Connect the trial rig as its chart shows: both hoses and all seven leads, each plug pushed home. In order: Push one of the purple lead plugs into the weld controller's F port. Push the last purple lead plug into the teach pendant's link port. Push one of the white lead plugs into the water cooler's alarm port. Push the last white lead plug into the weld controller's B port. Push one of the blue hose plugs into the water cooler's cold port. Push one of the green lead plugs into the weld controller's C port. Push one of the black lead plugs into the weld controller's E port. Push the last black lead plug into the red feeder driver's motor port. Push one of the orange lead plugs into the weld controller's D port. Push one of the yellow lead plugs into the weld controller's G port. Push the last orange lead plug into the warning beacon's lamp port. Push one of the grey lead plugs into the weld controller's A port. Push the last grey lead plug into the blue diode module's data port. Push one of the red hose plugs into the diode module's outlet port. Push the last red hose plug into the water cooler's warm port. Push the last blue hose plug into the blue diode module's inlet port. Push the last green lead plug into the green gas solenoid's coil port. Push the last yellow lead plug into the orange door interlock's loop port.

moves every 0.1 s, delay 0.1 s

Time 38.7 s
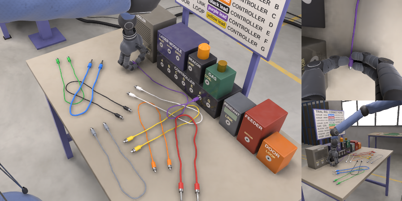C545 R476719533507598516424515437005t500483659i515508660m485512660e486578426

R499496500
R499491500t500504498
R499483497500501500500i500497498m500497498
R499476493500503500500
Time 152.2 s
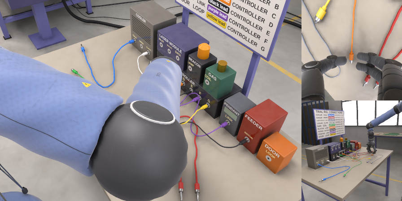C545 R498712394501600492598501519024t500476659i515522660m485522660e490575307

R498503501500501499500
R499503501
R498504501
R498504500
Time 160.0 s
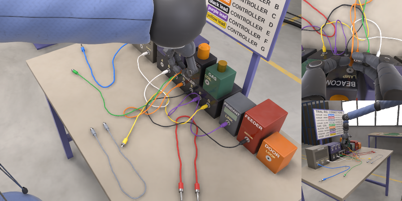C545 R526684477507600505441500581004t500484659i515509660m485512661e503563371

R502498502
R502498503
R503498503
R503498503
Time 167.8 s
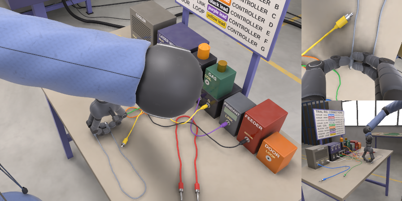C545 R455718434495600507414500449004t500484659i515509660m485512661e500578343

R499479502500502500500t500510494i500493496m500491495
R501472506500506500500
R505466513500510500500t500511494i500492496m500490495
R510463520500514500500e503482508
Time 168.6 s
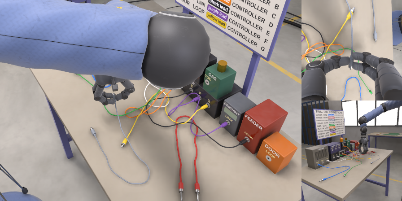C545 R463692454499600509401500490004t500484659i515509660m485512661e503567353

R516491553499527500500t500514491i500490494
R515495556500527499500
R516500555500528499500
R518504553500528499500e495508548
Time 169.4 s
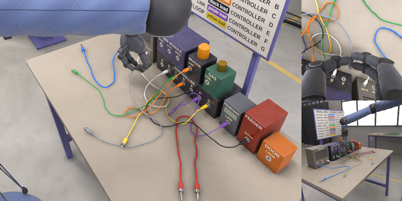C545 R483697500505600506425500567004t500484659i515509660m485512661e498573395

R526522528501516498500
R522519522501512498500
R517515516501508499500
R513511511501505499500
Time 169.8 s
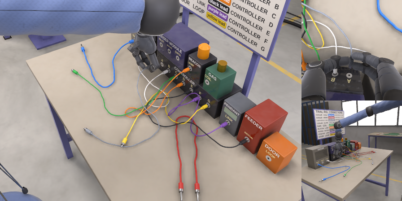C545 R493706510506600504440500580004t500484659i515509660m485512661e494580406

R508507506
R505503503
Re498500505
R499499500
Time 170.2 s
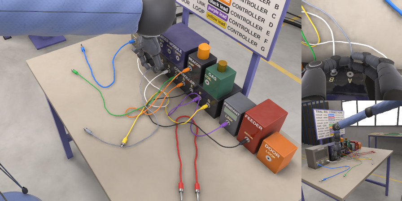C545 R496709513506600505442500581004t500484659i515509660m485512661e493581408

hold
hold
hold
hold
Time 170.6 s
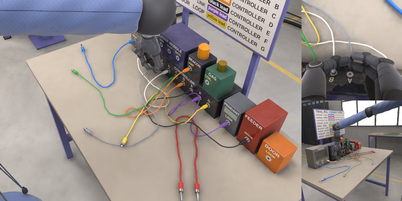C545 R496709513507600505442500581004t500484659i515509660m485512661e494581408

hold
hold
hold
R500499501
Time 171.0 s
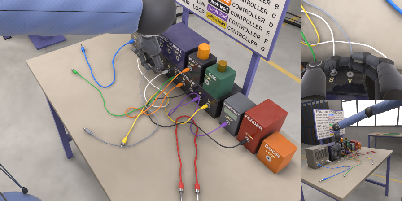C545 R496709513507600505442500581004t500484659i515509660m485512661e494581408

R502499502
R503499503
R503499504
R502499503
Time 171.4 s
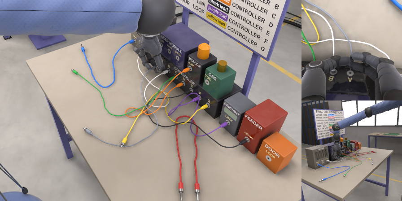C545 R498710514507600505442500581004t500484659i515509660m485512661e493581409

R502498503
R502498503
R503498502
R503498502
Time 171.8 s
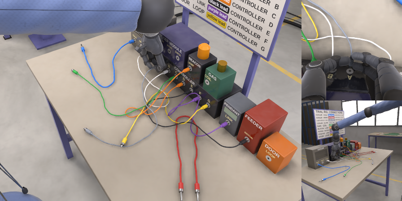C545 R499710515507600505442500581004t500484659i515509660m485512661e493581410

R502498502
R502498502
R502498502
R503498503
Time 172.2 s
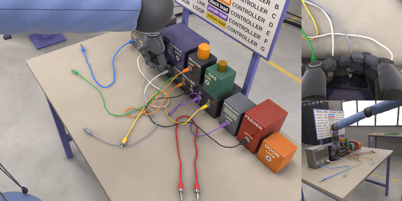C545 R501710516507600505442500581004t500484659i515509660m485512661e492581411

R503499503
R504498503
R505498504
R505498505
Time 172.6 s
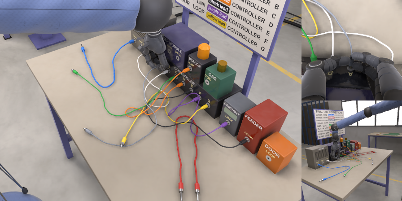C545 R502710517507600505442500581004t500484659i515509660m485512661e492582412

R505498504
hold
hold
R501498501t500513493i500492495m500489494
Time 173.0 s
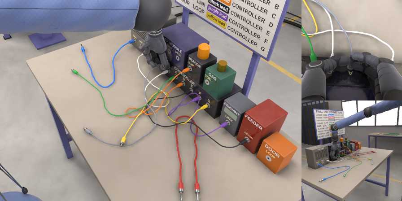C545 R502710517507600505442500581004t500484659i515509660m485512661e492582413

R499497500t500505496i500500497m500497496
R499496499t500495500i500509499m500506498e500496504
R498495500t500491499i500513500m500510499e499497505
R496492499t500490500i500512501m500510500
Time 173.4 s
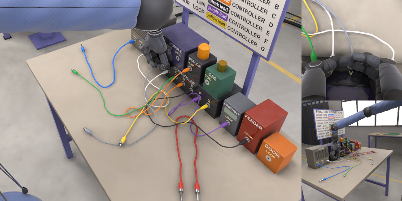C545 R503709517507600505442500581014t500481659i515516659m485517659e492580412

R494490496500499500500t500495500i500507501m500508501
R488486492499497500500i500502500m500502500
R481483487499494500500
R471484480500489500500m500499500
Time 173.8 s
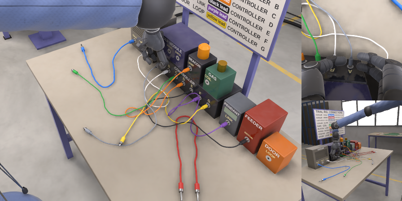C545 R498704514507600505438500578025t500475658i515522660m485523660e494577408

R464487474500483500500
R460491464500477500500e510491470
R459494455499473500500e511489463
R461496449499470501500e510493459
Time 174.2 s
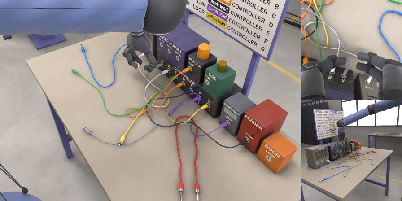C545 R481700498506600508415501553025t500475658i515522660m485523660e499573393

R464498447499468501500e508495458
R465499446499465501500e507495456
R465500445499464501500e505496457
R464500445499465501500e504497456
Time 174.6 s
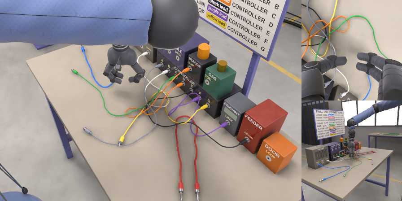C545 R466699474501600509400501504025t500475659i515522660m485523660e502570374

R465500446499465501500e502498459
R465500445499465501500e500498461
R465500445499467500500e499499462
R467501447499470500500e498500464
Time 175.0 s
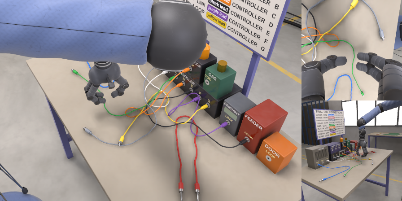C545 R451699449497600508412501453025t500475659i515522660m485523660e503568357

R469504450499473501500e497502465
R473511458499478501500e497507470
R479517468499484501500e496512479
R487521481499489501500e497512489
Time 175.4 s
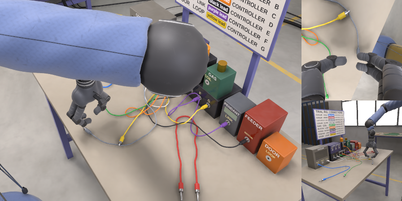C545 R439704430494600506433501426025t500475659i515522660m485523660e501571346

R494522492500493500500e498511496
R498516498500497500500
R499508499
R498502500
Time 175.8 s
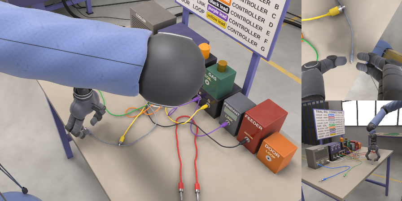C545 R438712428493600506438500422025t500475659i515522660m485523660e501575346

R498500500
hold
hold
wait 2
R499499501
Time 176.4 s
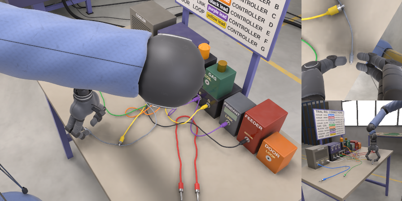C545 R438712428493600506438500422025t500476658i515522660m485523660e501575346

hold
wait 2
R499500500
R499502500
R499503500
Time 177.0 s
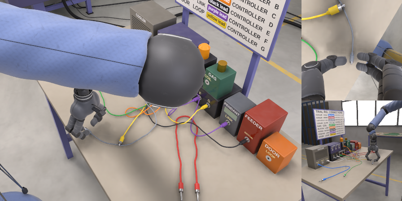C545 R438713429493600506438500422025t500475658i515522660m485523660e501576346

R498503500
R498503500
R498504500
R498504500500501500500
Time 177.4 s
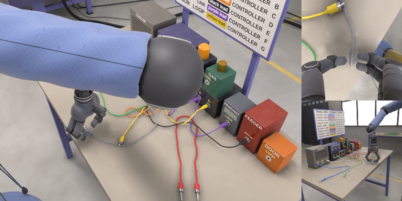C545 R438715429493600506438500422025t500476658i515522660m485523660e501577347

R498504500
R498503500
R498503501
R499504501
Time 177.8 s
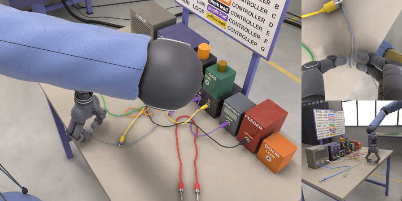C545 R438717429493600506437500422025t500475658i515522660m485523660e501579347

R499504500
R499502500
hold
hold
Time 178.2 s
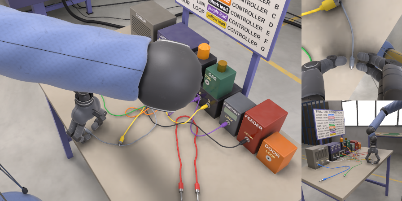C545 R438719429493600506437500422025t500476658i515522660m485523660e500579348

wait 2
Rt500505500i500495500m500495500
hold
Rt500504500i500495500m500495500
Rt500503500i500495500m500495500
Rt500503500i500495500m500495500
